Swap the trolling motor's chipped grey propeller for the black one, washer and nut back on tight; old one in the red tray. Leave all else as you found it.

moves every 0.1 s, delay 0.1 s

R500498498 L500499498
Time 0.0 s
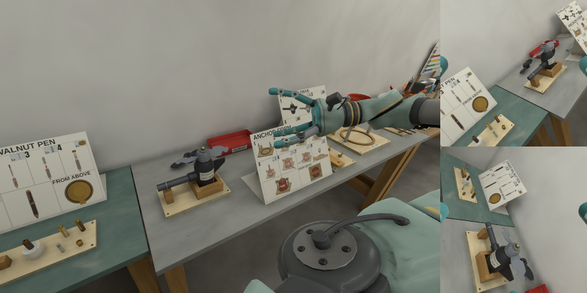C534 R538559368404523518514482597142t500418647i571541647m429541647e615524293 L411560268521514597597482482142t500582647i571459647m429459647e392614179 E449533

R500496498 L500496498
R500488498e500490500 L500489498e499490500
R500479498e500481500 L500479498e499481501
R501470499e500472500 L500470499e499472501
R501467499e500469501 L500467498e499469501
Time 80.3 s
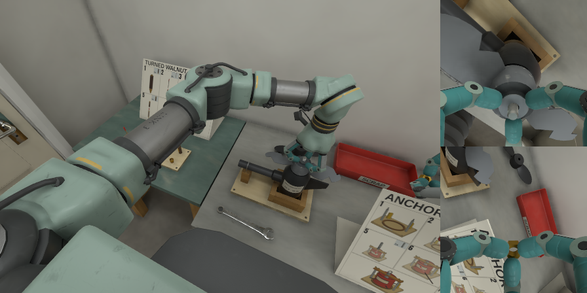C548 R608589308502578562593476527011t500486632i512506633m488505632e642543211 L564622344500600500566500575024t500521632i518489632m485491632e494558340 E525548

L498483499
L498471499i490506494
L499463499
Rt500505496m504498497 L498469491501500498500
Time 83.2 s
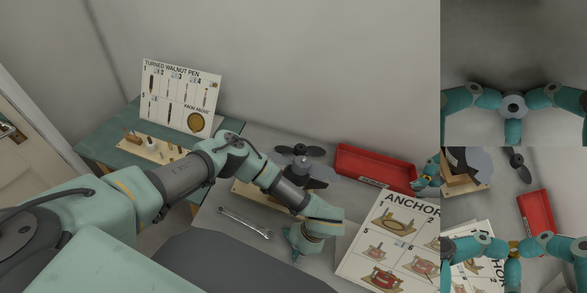C548 R607589308502578562593476527011t500486632i513506633m488506632e642543211 L562675298500600500599500512024t500521632i518489632m485491632e502590326 E525548

L499496500t500503500i502499500m498498500
L499488499t500504501i503498500m497498500
L499476499t500510501i509495502m489494501e499489506
L498456501501496496500t500512506i512493507m485492507
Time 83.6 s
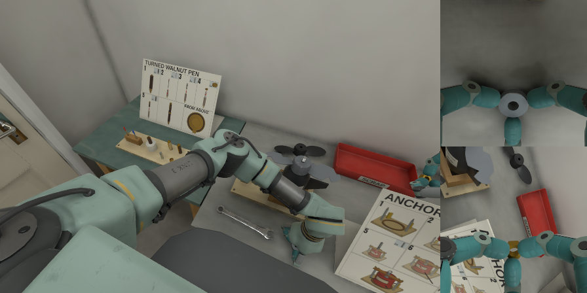C548 R607589308502578562593476527011t500486632i513506633m488506632e642543211 L562674298500600500599500512030t500524632i521488632m483489632e502590326 E525548

L498440504501492492500t500511507m487493507
L497428508501483483500
L497424513500476476500t500503503
L496426519498470469500t500501501
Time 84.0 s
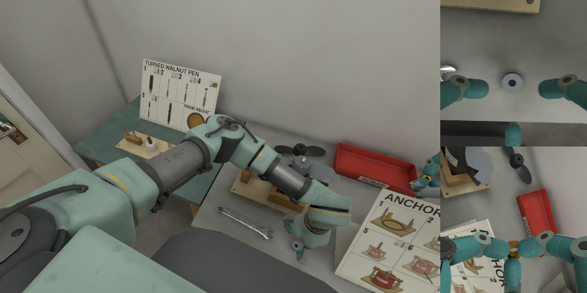C548 R607589308502578562593476527011t500486632i513506633m488506632e642543211 L562658299508600501598492520058t500537639i532482639m468481639e498582333 E525548

L497430525496467467500t500502501
L498434533492464470500t500500499
L500437540487461477500
L502441548484460492500t500499499
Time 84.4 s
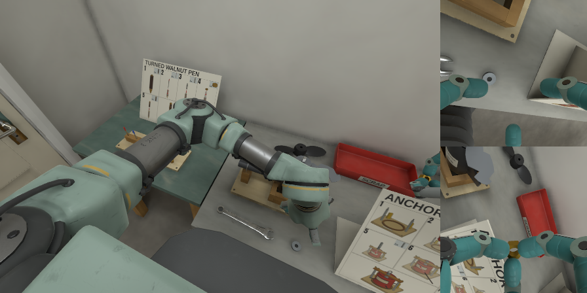C548 R608589308502578562593476527011t500486632i513506633m488506632e642543211 L562634306540591507577463552060t500539640i533481639m468481639e481578342 E525548

L504445554482461508500
L505451556483466521500
L506456554485471528500
L505470552488476529500
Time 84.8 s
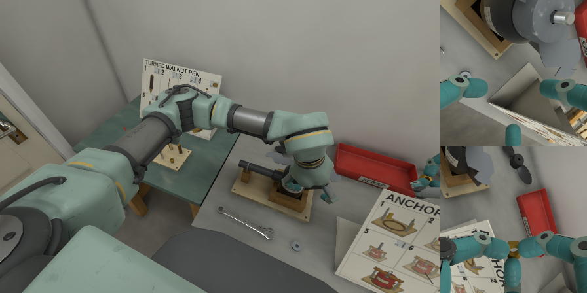C548 R608589308502578562593476527011t500486632i513506633m488506632e643543211 L564616323536593508546475585059t500538639i533481639m468481639e478570345 E525548

L504490551491480527500
L502514544494486521500
L500533529497492513500
L499539514
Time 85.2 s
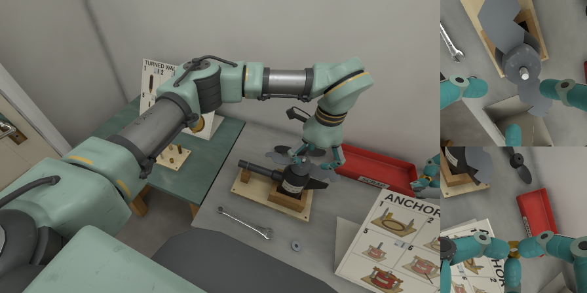C548 R608589308502578562593476527011t500486632i513506633m488506632e642543211 L564610338508600501529497596059t500538639i533481639m468481639e491556342 E525548

L498535504
L498524500
L498512499
hold
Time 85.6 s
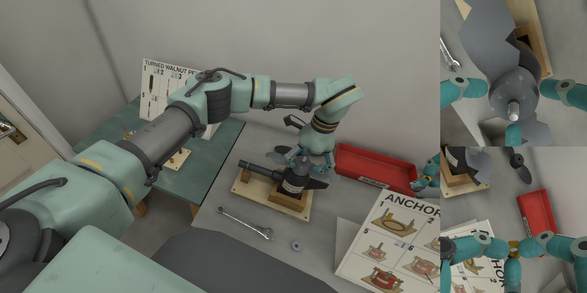C548 R607589308502578562593476527011t500486632i513506633m488506632e642543211 L564622344499600499524501597059t500538639i533481639m468481639e494561340 E525548

hold
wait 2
L498499500
hold
L498499500
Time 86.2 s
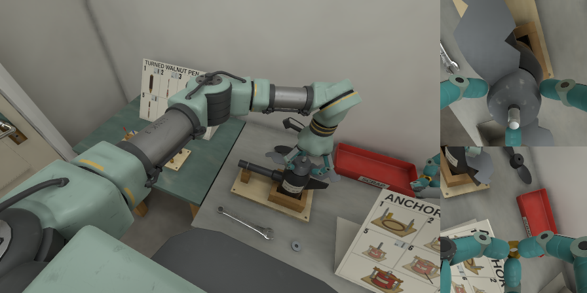C548 R608589308502578562593476527011t500486632i513506633m488506632e642543211 L564624344500600500524500597059t500538639i533481639m468481639e494562340 E525548

L498499500
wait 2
Lt500496497i495502494m504503494
Lt500495494
Li496502494m504503494
Li501500501m504502498
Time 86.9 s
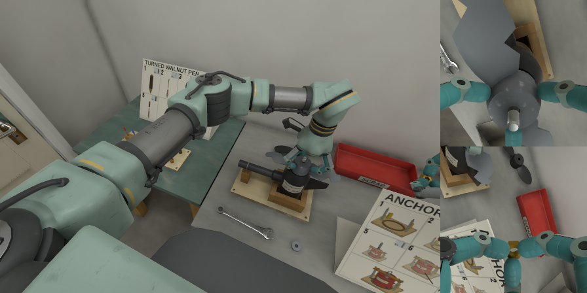C548 R608589308502578562593476527011t500486632i513506633m488506632e642543211 L564625344500600500524500597051t500534635i529483634m471484634e494562340 E525548

Lt500502504i501500502m504502499
Lt500499504i494504498m504503499
Lt500493501i488507494m509505496
Lt500488496i483510490m513508492
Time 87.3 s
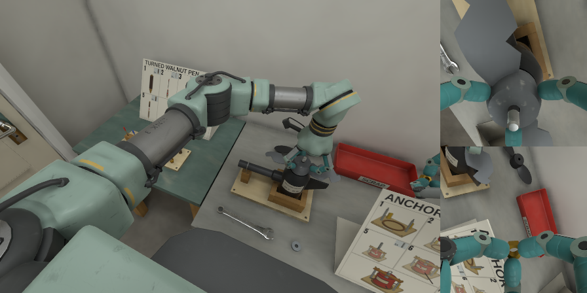C548 R608589308502578562593476527011t500486632i513506633m488506632e642543211 L564625344500600500524500597049t500535638i529484635m474485633e494562340 E525548

L498493500i485508492m513507493
Rt500504497i494498496m505498497 L499483500i486508493
L499470500
L499461500e502480500
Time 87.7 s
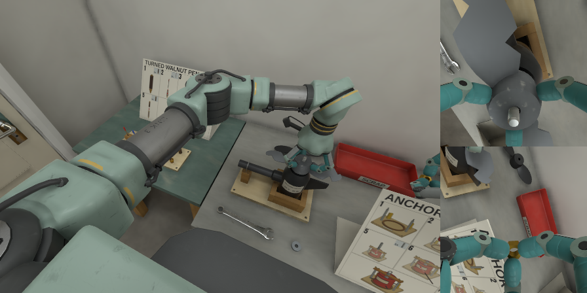C548 R608589308502578562593476527011t500486632i512507633m488506632e642543211 L564622344500600500524500597046t500533637i527484633m474486632e494562340 E525548

L498457499
L498456499
L496457498500497498500
L491459496501491493500
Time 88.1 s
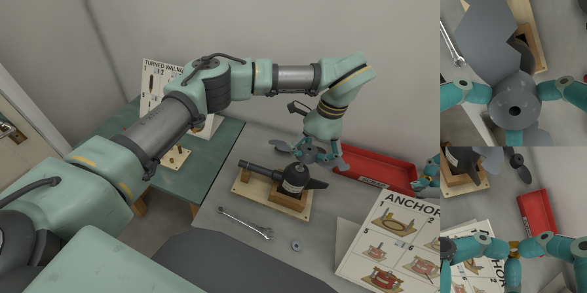C548 R608589308502578562593476527011t500487632i512507633m488506632e642543211 L564609344500600500524500597046t500533637i527484633m475486632e494554340 E525548

L485464495502484487500
L480472493502477481500
L477479493500473477500
L477485493498471475500
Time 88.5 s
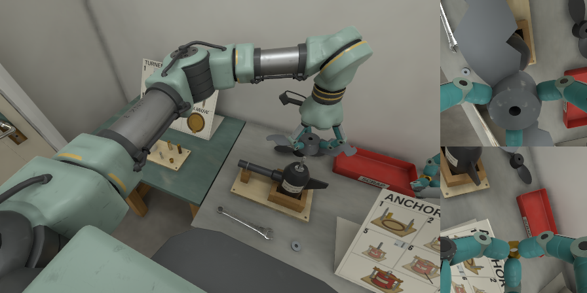C548 R607589308502578562593476527011t500487632i512507633m488506632e642543211 L561599343511599503510496599046t500533637i527484633m475486632e484551344 E525548

L478488493496470474500
L479489492494471474500
L478490492492472474500
R499499499 L476489492491473474500
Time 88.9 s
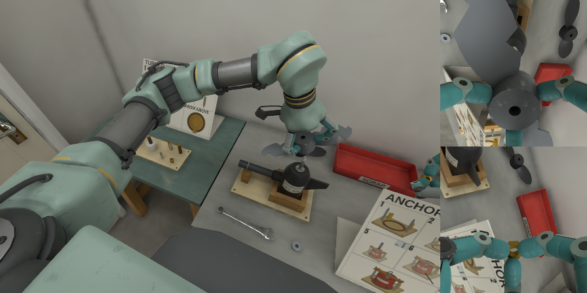C548 R608589308502578562593476527011t500487632i512507633m488506632e642543210 L555594340541591509472503596046t500533637i527484633m475486632e468562348 E525548

L474490492490476476500
L474489491492482480500
L478491492494489487500
L486493495497494493500t500489495i487507494m512506494
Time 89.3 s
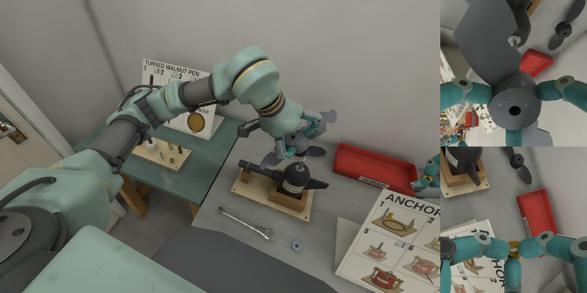C548 R608589308502578562593476527011t500487632i512507633m488506632e642543211 L548591338560579513452522585046t500533637i527484633m475486632e454576347 E525548

hold
Rt500503499
hold
hold
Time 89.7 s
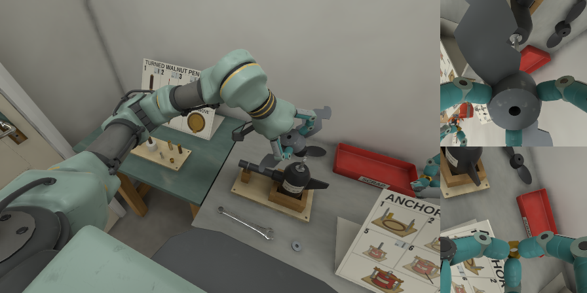C548 R608589308502578562593476527011t500487632i512507633m488506632e642543211 L546590337563576514450526583046t500533637i527484633m475486632e450579346 E525548

hold
B500499495
B501497485
B502494472
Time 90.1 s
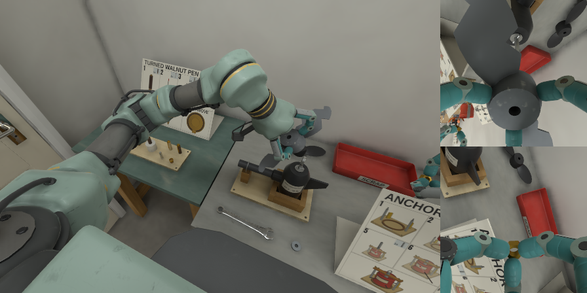C548 R608589308502578562593476527011t500487632i512507633m488506632e643543211 L546590337563576514450526583046t500533637i527484633m475486632e450579346 E525548

B504490460
B504487449
B505485439
B505484430
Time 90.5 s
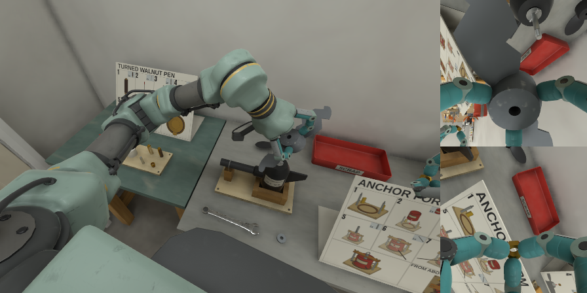C548 R608589308502578562593475527011t500487632i512507633m488506632e643543213 L546590337563576514450526583046t500533637i527484633m475486632e447579345 E525548

B505482423
B505481419
B506480416
B506480414
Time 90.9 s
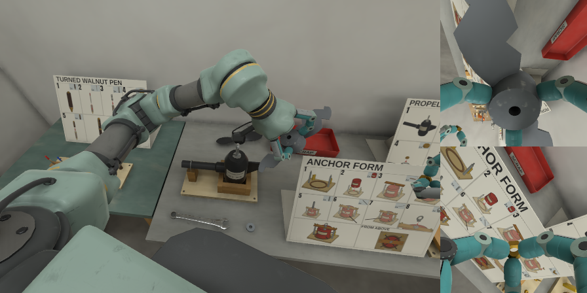C548 R608589308502578562593476527011t500487632i512507633m488506632e642543214 L546590337563577514450526583046t500533637i527484633m475486632e446579344 E525548

B506480415
Lt500488495i487506495 B505481418
B505482423
B505483429
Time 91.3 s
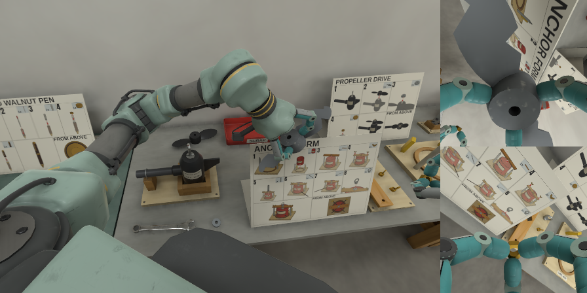C548 R608589308502578562593476527011t500487632i512507633m488506632e642543210 L546590337563577514450526583046t500533637i527484633m475486632e449579346 E525548

B505485437
B504487447
B503490458
B502493470
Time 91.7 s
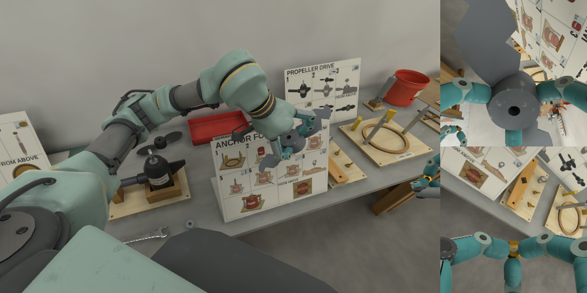C548 R607589308502578562593476527011t500487632i512507633m488506632e641543213 L545590337563577514450526583046t500533637i527484634m475485632e447579346 E525548

B501496483
B501499491
B504500487
B508500472
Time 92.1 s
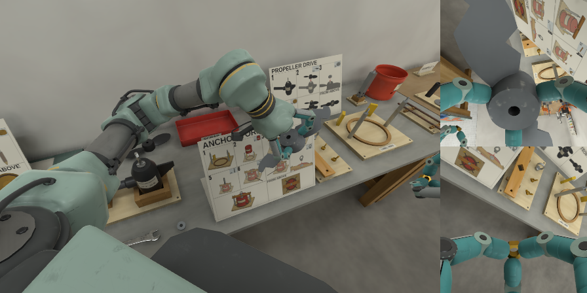C548 R607589308502578562593476527011t500487632i512507633m488506632e642543211 L545590338563577514450526583046t500533637i527484634m475485632e449579346 E525548

B513498456
B517498442
B521497432
B523497424
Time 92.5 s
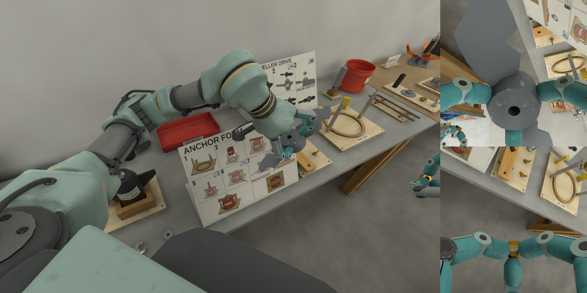C548 R608589308503578562593475527011t500487632i512507633m488506632e644543211 L546590338563576514450526583046t500533637i527484634m475485632e451579346 E525548

B523496421
B522497423
B521497428
B518498437
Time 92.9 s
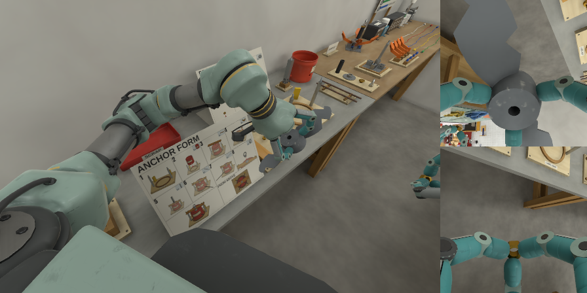C548 R608589308502578562593476527011t500487632i512507633m488506632e642543213 L546590337563577514450526583046t500533637i527484634m475485632e446579343 E525548

B515498449
B510499465
B506499482
hold
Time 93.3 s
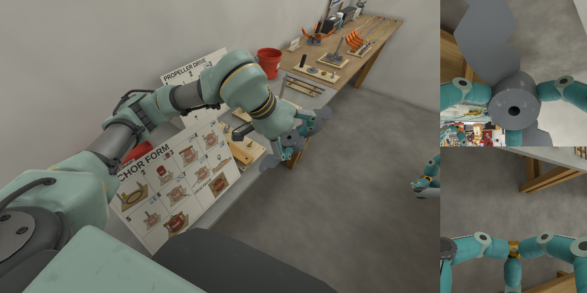C548 R607589308502578562593476527011t500487632i512507633m488506632e642543211 L545590337563577514450526583046t500533637i527484634m475485632e448578345 E525548

hold
hold
hold
Li487507495m512505494
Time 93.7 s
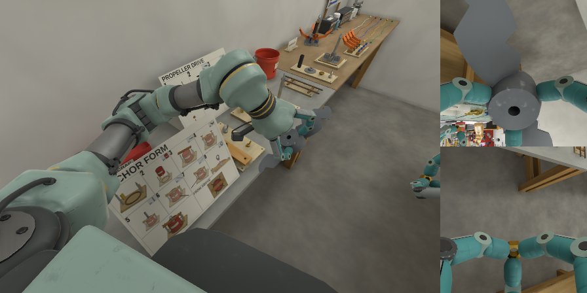C548 R608589308502578562593475527011t500487632i512507633m488506632e643543211 L546590337563576514450526583046t500533637i527484634m475485632e450579346 E525548

hold
hold
hold
hold
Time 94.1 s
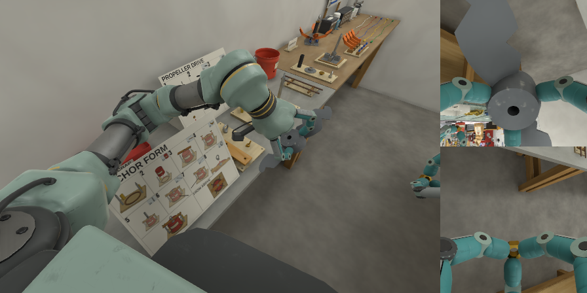C548 R608589308502578562593476527011t500487632i512507633m488506632e642543211 L546590337563577514450526583046t500532637i528484634m475484632e450579346 E525548

R498498499 L487495508
L475493518500500501500
L458491534499499504500
L446490543498498506500
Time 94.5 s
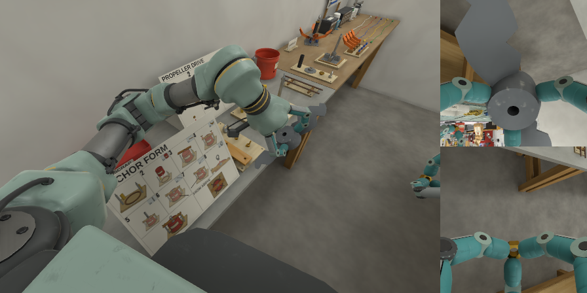C548 R608589308502578562593476527011t500487632i512507633m488506632e642543211 L543589340563577514450526583046t500532637i528483634m475484632e447578346 E525548

L437489550498497510500
L433489551498496513500
L432490550499495516500
L431491548499494518500
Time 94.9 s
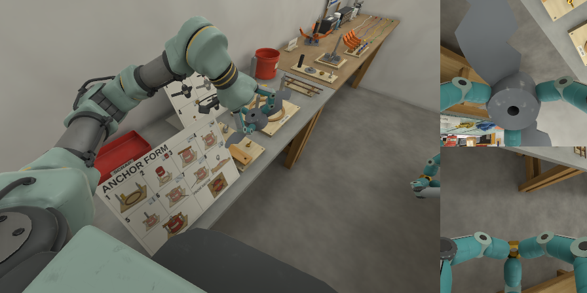C548 R608589308502578562593476527011t500487632i512507633m488506632e643543210 L522586357553584514445521580046t500532637i528483634m475484632e431571345 E525548

L430495546500493519500
L428498543501492519500
L426502539503491517500t500489495i485506495m511507495
L424504536503491515500
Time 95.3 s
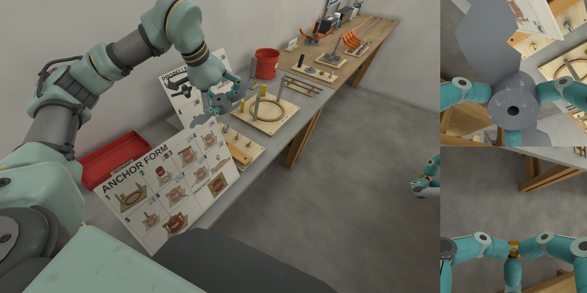C548 R608589308502578562593476527011t500487632i512507633m488506632e643543211 L502585371536592516437511577046t500532637i528483634m475484632e419560343 E525548

L421507532503491512500
L420508528503491509500
L418512523501492507500
L418516518499492507500i486508493m512507494
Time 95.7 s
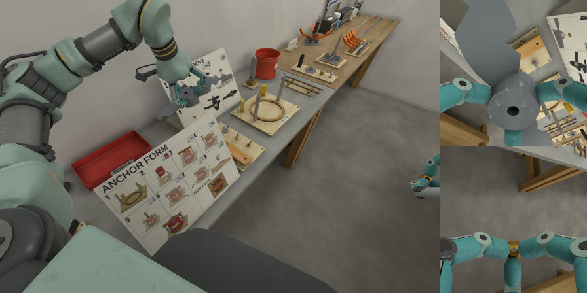C548 R608589308502578562593476527011t500487632i512507633m488506632e643543210 L476588382520596522428499570046t500532637i527483635m475485632e406555337 E525548

L417521513496493507500
L418523508494493507500
L417524502492493507500
L418525498490493507500
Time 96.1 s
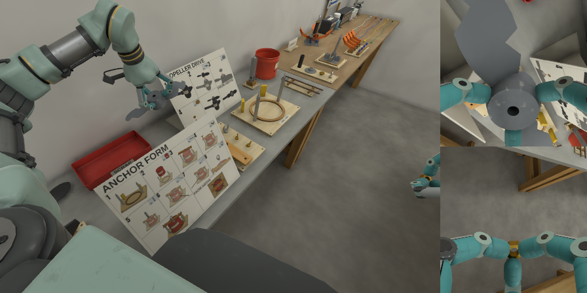C548 R608589308502578562593476527011t500487632i512507633m488506632e643543211 L446596388510598519423495563046t500532637i527483635m475485632e394555328 E525548

L417526494489494506500
L418526493489495505500
Rt500503498m506498496 L418526492490496504500
L420527492492497503500
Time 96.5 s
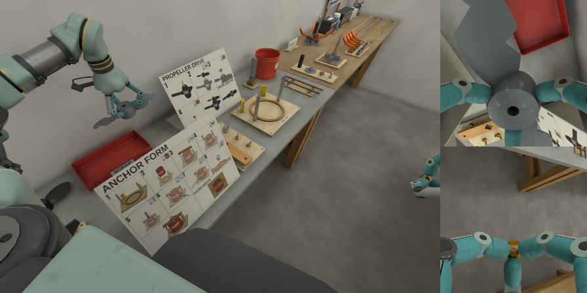C548 R608589308502578562593476527011t500487632i512507633m488506632e643543211 L421604387503600509419497559046t500532637i527483635m475485632e386555320 E525548

L426536493494498502500
L435547493496499502500
L451561495
L467571496
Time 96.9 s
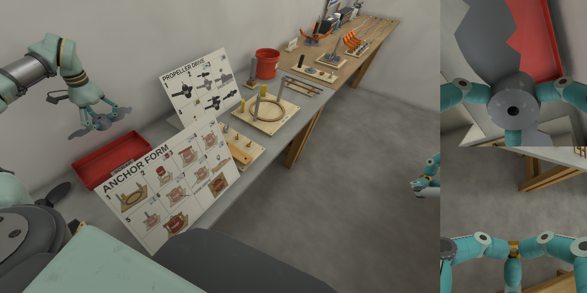C548 R608589308502578562593476527011t500487632i512507633m488506632e643543211 L397615385501600500418501557046t500532637i527483635m475485632e382557315 E525548

L483577497
L494577498
L499565498
L501549498
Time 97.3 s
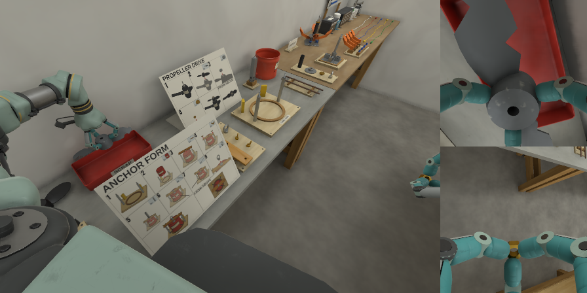C548 R608589308502578562593476527011t500487632i512507633m488506632e643543211 L388643384500600499418500557046t500532637i527483635m475485632e384564316 E525548

L501528498501499500500
hold
hold
hold
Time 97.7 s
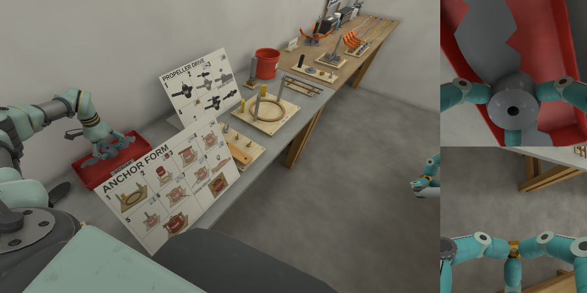C548 R608589308502578562593476527011t500487632i512507633m488506632e643543211 L388654384500600500417500556046t500532637i527483635m475485632e386569318 E525548

Lm513506494
hold
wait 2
L502497498
L503497498
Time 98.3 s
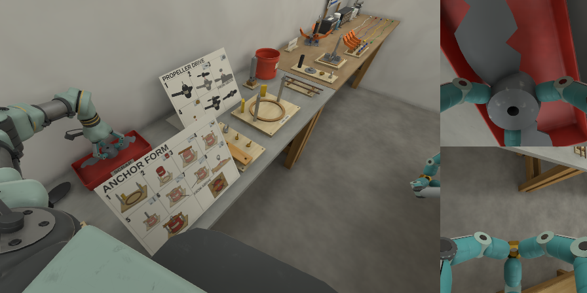C548 R608589308502578562593476527011t500487632i512507633m488506632e643543211 L388654384500600500417500556046t500532637i527483635m475484632e386569318 E525548

hold
hold
hold
L500508498
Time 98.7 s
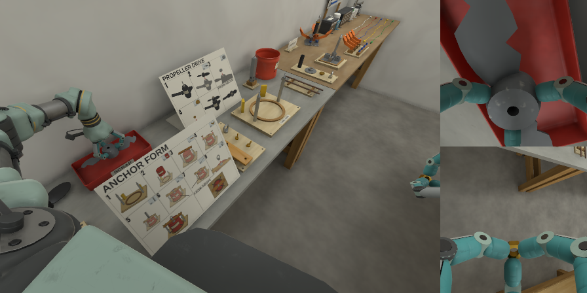C548 R608589308502578562593476527011t500487632i512507633m488506632e643543211 L388654384500600500417500556046t500532637i527483635m475484632e386569318 E525548

L500519498
L501531498
L501534499
L501530498
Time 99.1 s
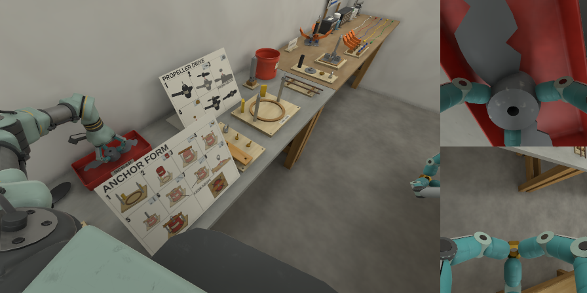C548 R608589308502578562593476527011t500487632i512507633m488506632e643543211 L388660384500600500417500556046t500532637i527483635m475484632e388572319 E525548

L500522498
L500512498
hold
hold
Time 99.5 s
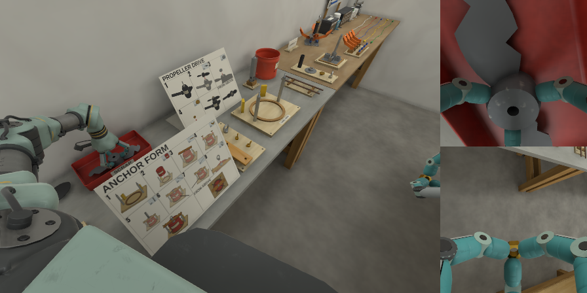C548 R608589308502578562593476527011t500487632i512507633m488506632e643543211 L389668384500600500417500556046t500532637i527483635m475484632e391577320 E525548

hold
hold
Lt500492497i489506496m510505496
L500498499t500497499i496502499m504502499
L500497499t500501500i500500501m499500500
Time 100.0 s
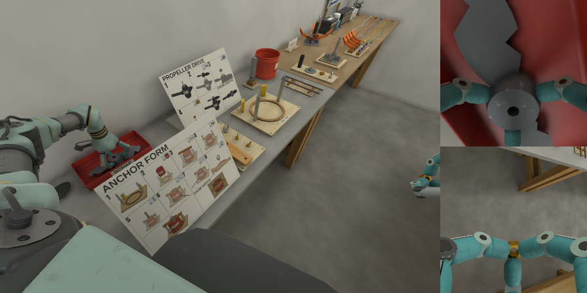C548 R608589308502578562593476527011t500487632i512507633m488506632e643543211 L388668384500600500417500556046t500532637i527483635m475484632e391578320 E525548

L500495499t500502502i501499503m498499500
L500487499t500503504i502499505m498498501
L501478498t500505506i503498506m497498503
L502467497503498501500t500503504
